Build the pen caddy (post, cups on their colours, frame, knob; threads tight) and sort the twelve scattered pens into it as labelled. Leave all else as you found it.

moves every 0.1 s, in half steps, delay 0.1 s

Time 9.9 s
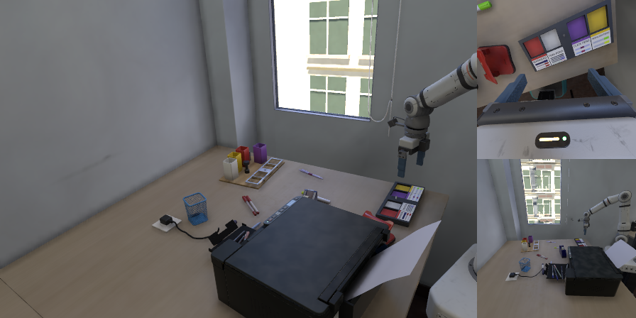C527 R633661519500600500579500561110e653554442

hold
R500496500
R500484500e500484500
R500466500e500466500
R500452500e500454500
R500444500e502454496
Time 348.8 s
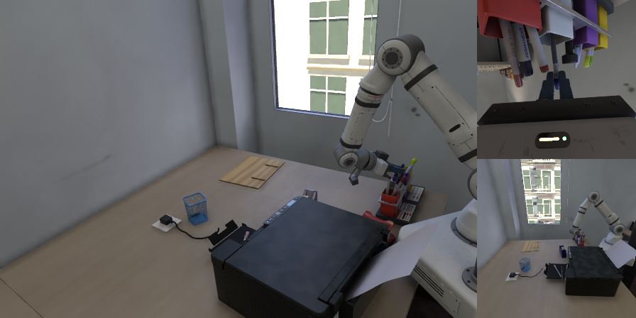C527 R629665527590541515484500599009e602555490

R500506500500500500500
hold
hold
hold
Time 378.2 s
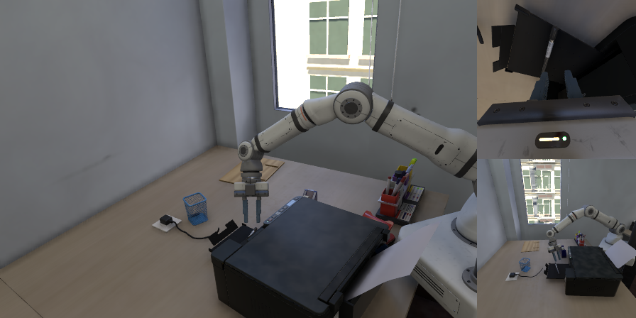C527 R493678487490586450598500480029e570580479

R506540530500536500500
R501538512500514500500
R500524502
hold
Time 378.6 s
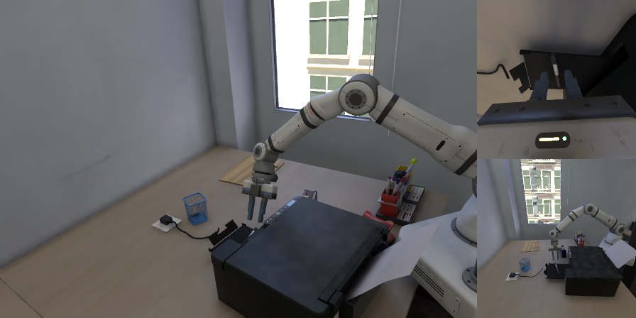C527 R494685494476586456587500451029e573578482

R500500500
hold
hold
R496510494500496500500
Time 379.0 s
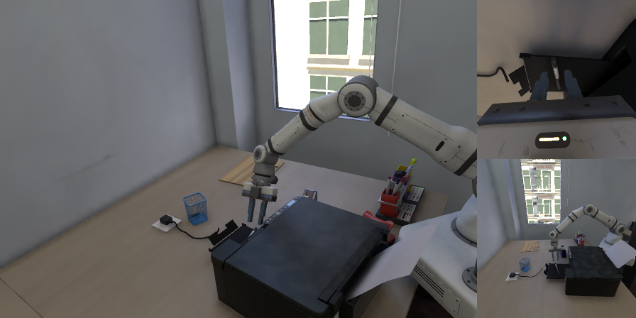C527 R494686494476587456587500451029e573579482

R491522488500494500500
R489532489500494500500
R494530494
R498524498
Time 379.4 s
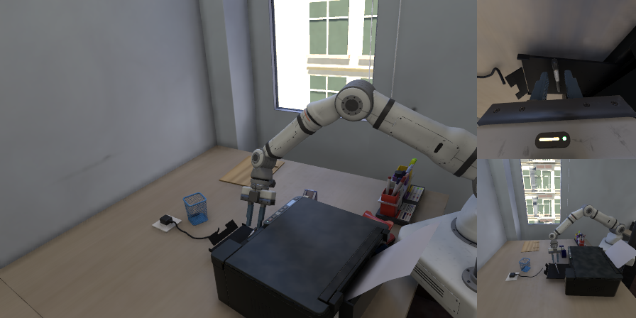C527 R493690492477587455589500454029e570582482

R500518500
hold
hold
R500500500500500500471
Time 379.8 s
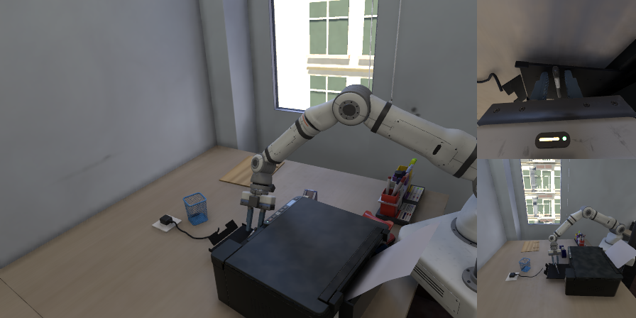C527 R493694492477587455589500455029e569585483

hold
hold
hold
hold
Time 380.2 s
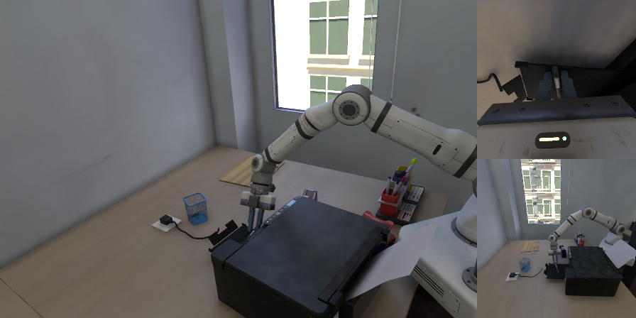C527 R493694492478587455589500455012e569585483

hold
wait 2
R500480500
R502456500
R508428502
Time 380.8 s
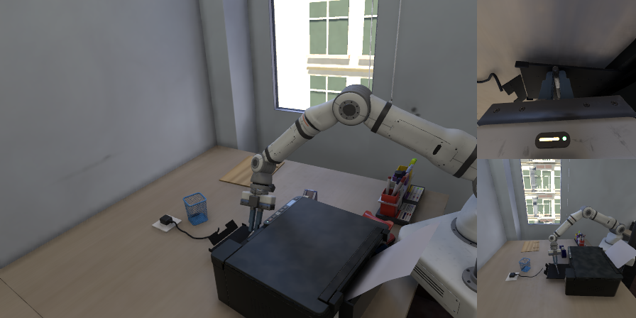C527 R493693492477587455589500455010e570584483

R520414503
R541402510
R563396514
R577396518
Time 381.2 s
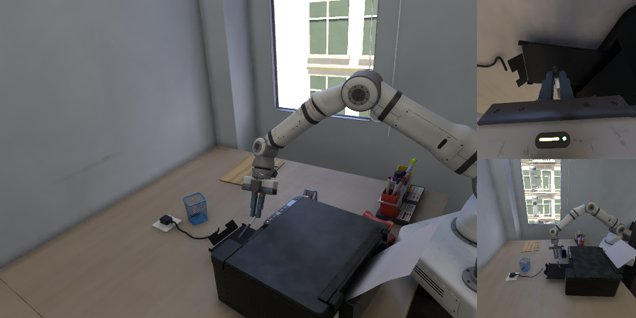C527 R496677493477587456589500454010e576572481

R585402517502500498500
R589406521506504492500
R593410523509508485500
R600418526517516475500
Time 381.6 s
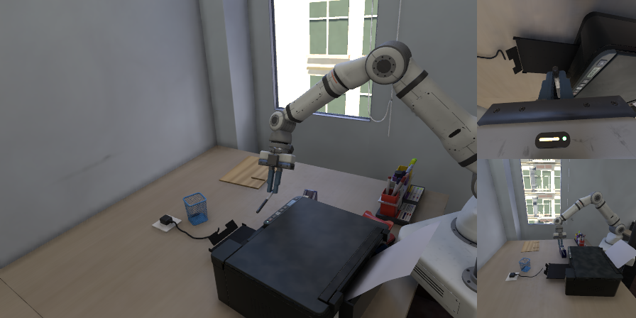C527 R513656497478588457588500453010e591555478

R608428530524522467500
R618438533528526460500
R624448535532528458500
R630464539533530454500
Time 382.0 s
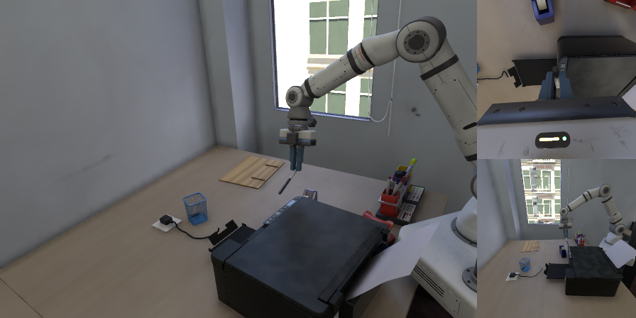C527 R534641502491596473580490441010e606542470

R634476538535532452500
R639486540535534450500
R641492540537534450500
R640496538537534450500
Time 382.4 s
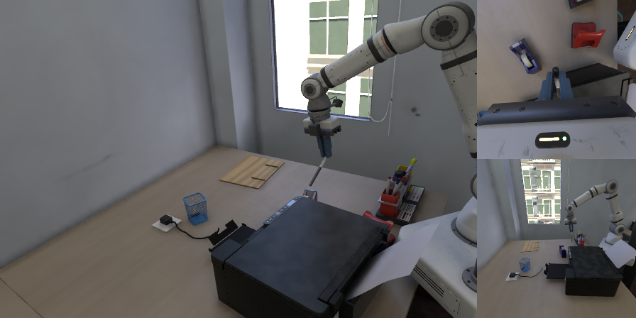C527 R561635510519598494561484422010e617535463

R638496536535532452500
R638494536533532454500
R638494536534530456500
R638494534530528458500
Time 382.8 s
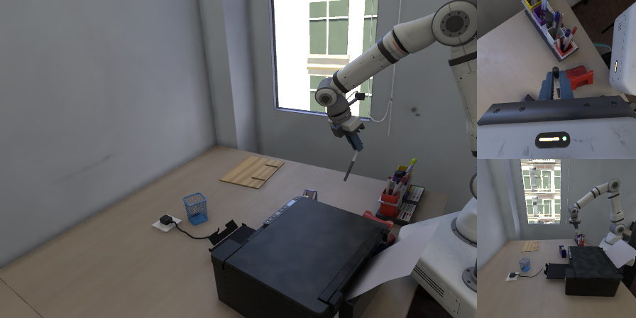C527 R589634517550586508536488407010e621534462

R636496532526524462500
R632504531518516473500
R622518529513510483500
R587542521
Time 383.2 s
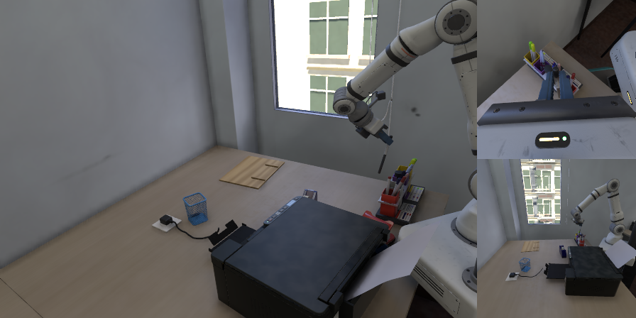C527 R617634523571570512519498402010e625533464

R549562513
R516560507
R504544504
R500524500
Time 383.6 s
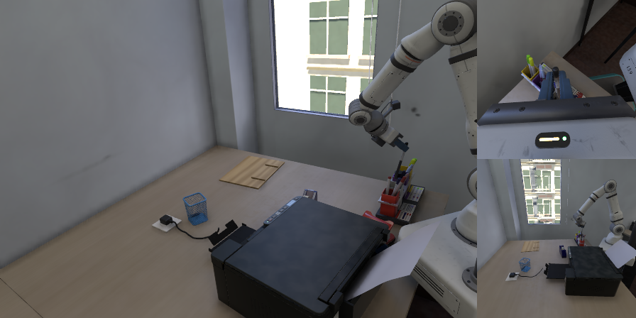C527 R629644526573567513517500401010e625535470

hold
hold
hold
R498520500
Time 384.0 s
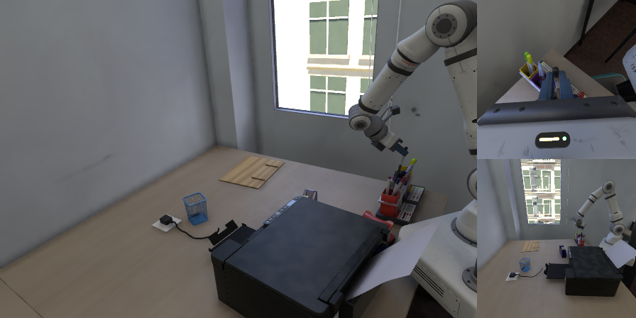C527 R629647526573567513517500401010e623536472

R496542500
R494556500
R494558500
R496558498
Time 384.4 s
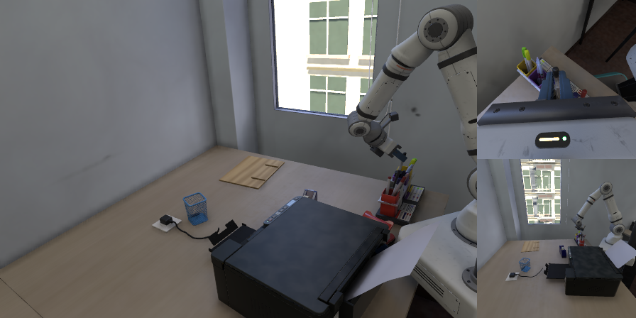C527 R629654526573567513517500401010e619539476

R494558500500500500500
R496548500
R496536500500500500512
R498520498
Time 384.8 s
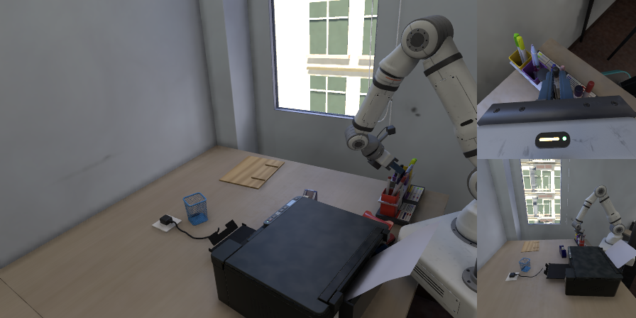C527 R628665526573567512517500401010e613545483

hold
R500500500
hold
hold
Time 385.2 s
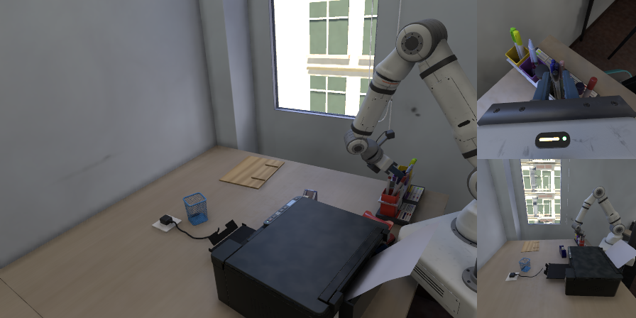C527 R627668526573567513517500401022e612546485

hold
R488484499
R476466495500502502485
R471456488503514512500
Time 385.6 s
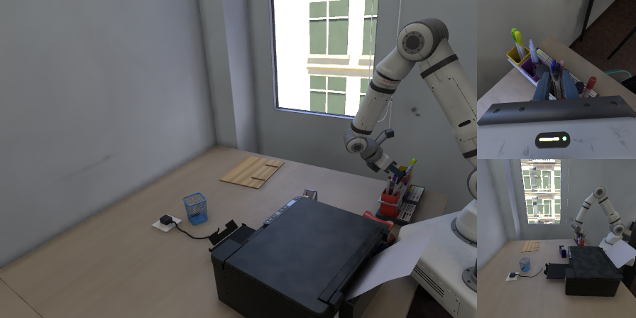C527 R626666526573567513517500401022e612546484

R477458479507528522500
R491464474514546535500
R498472470519558547500
R506476470519564553500
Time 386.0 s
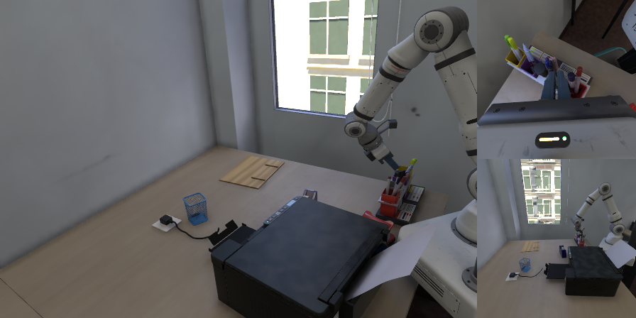C527 R622658522562579502493508401004e619539476

R506478472519564555500
R507478474519564553500
R507478474519566553500
R509484473519562551500
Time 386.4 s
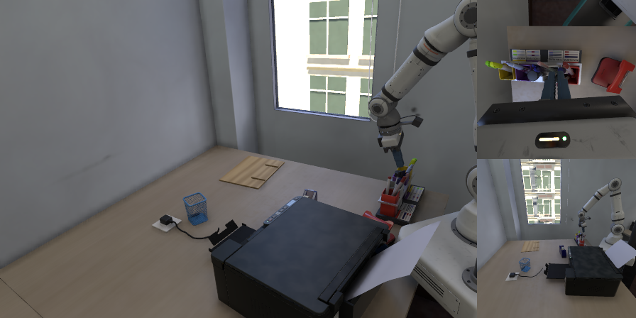C527 R623653516527596494446510416004e636531464

R511494475517554545500
R507512484510534527500
R504524494
R498522500
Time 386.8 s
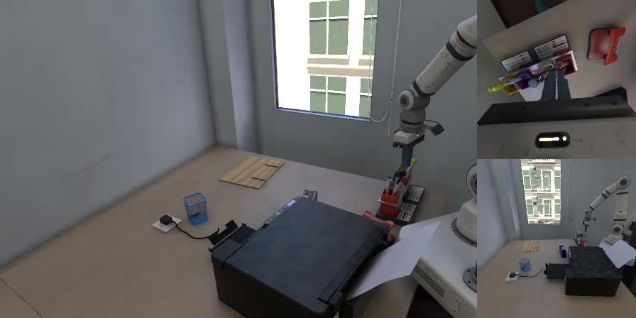C527 R625654512500600500421499438004e645528451

hold
hold
hold
hold
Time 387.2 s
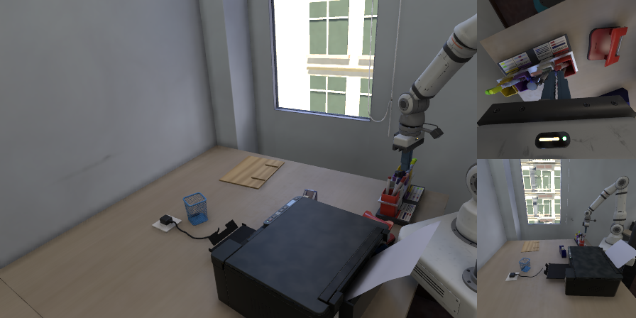C527 R625655512500600499421499438004e645528453

R502502500
R502506500
R502510498
R502512498
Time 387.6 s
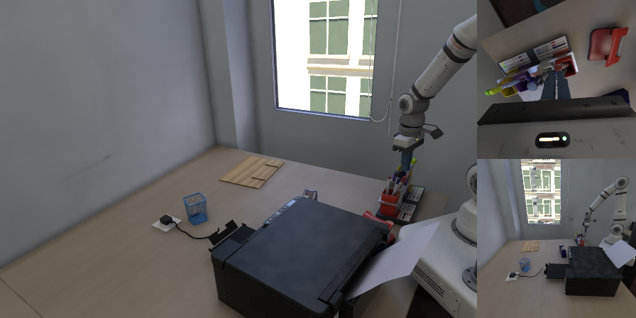C527 R625656512500600499421499438004e645528453

R502512498
R502510498
R502510498
R502510498
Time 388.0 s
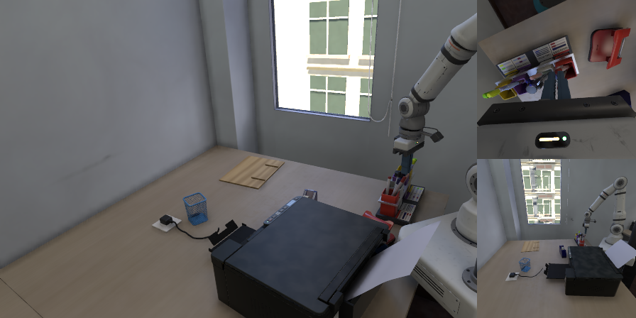C527 R625659511500600499421499438004e644528455

R502512498
R500512498
R500510500
R498508500
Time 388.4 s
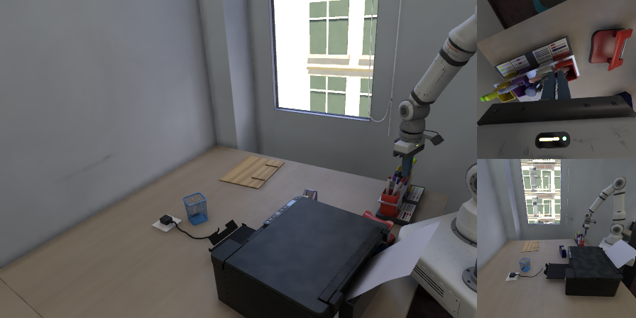C527 R625661511500600499421499438004e643529457

R498508500
R498510498
R498510500
R498510500
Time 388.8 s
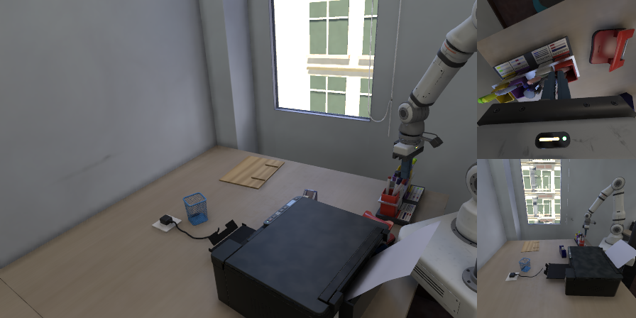C527 R625663511500600499421499438004e643529459

R496510500
R496510500
R498510500
R498510500
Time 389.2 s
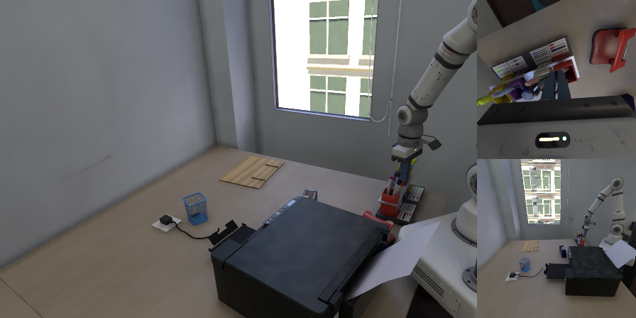C527 R624665511500600499421500438004e641530461

R498510500
R500500500
hold
R500500500
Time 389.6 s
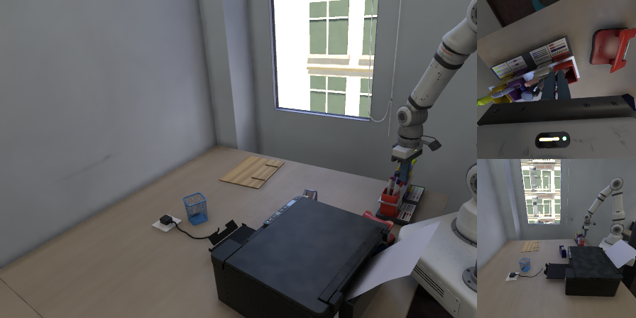C527 R624665511500600499421500438004e641530462

hold
hold
hold
R500480500
R498460502500500500540
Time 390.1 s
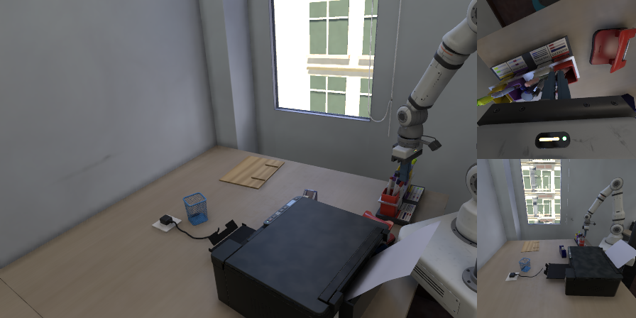C527 R624665511500600499421499438004e641530461

R492440504502500500540
R485430511500500500540
R467416524500500500540
R452408535500500500540
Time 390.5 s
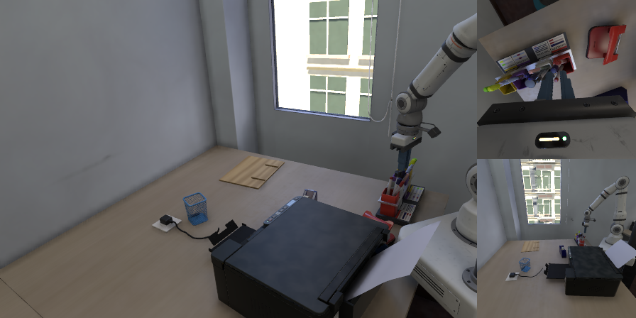C527 R622653513500600500421500438017e644528452

R446412537500500500540
R452424533500500500540
R465446526
R477466515
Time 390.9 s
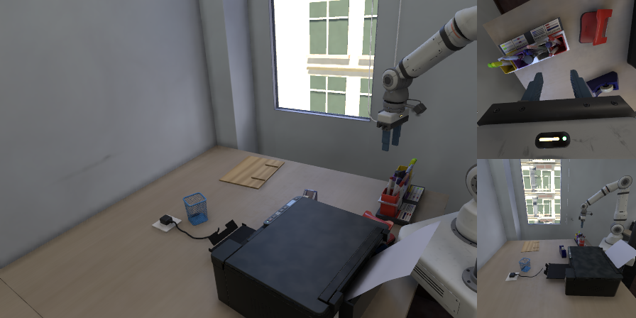C527 R612636520500600500421500438053e645527448

R488484509
hold
hold
hold
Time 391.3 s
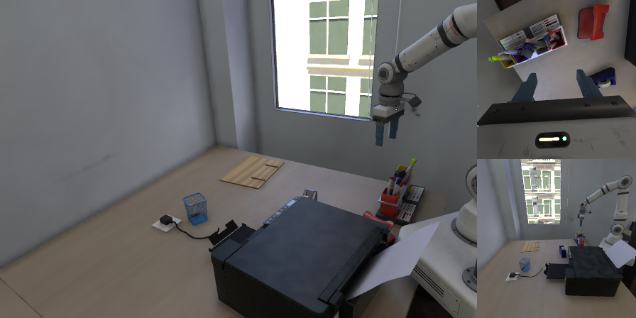C527 R610633521500600500421500438070e645527448

hold
hold
hold
hold
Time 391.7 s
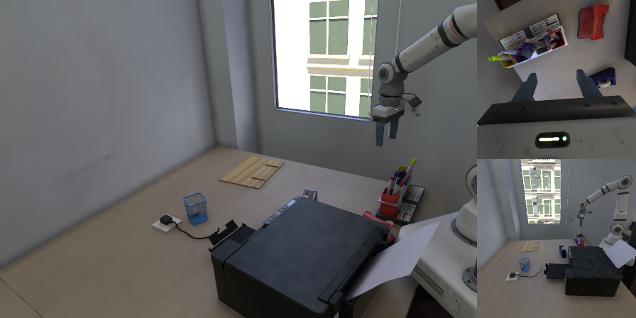C527 R610633521500600500421500438070e645527448

hold
hold
hold
hold
